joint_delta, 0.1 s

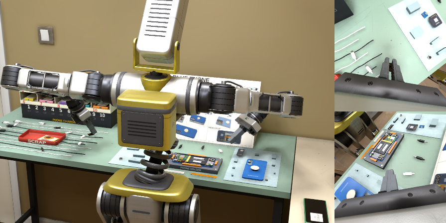R joints 71 52 -91 74 -49 87 -112, 404 -227 78, -45 62 -64, 81 58 0, 0. L joints 57 100 -83 121 -83 40 -33, 339 361 82, 32 -34 -88, -73 -69 0, 8. Torso joints 418. Base. Camera -1453 -405 871, 91 22 -34, 24 -97 1

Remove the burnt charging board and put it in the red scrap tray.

R500500500500500500500500 L485518507424581496428493 B500500500
